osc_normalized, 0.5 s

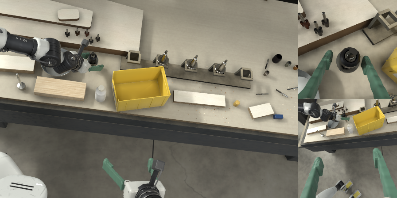R 419 -19 443, 29 65 -70, 80 -57 -19, 124. L 691 492 67, 66 9 -74, 14 -99 0, 74. Camera 181 -116 1397, 40 21 -89, 74 -65 18

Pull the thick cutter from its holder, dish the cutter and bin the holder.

[0.000, 0.000, 0.000, 0.000, 0.000, 0.000, -1.00, 0.000, 0.000, 0.000, 0.000, 0.000, 0.000, 0.37]
